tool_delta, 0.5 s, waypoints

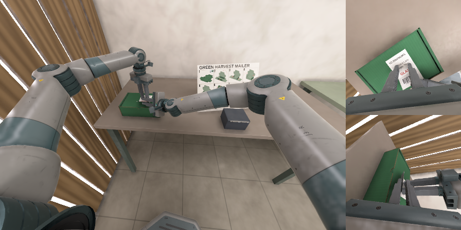R -175 422 589, -71 32 63, 3 -88 47, 13. L -183 432 642, 0 100 1, 88 1 -48, 30. Base. Head 13 42. Camera 524, 0 67 74, 100 0 0

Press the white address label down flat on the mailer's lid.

R500496469500500500499 L499501505500499500499 B500500500
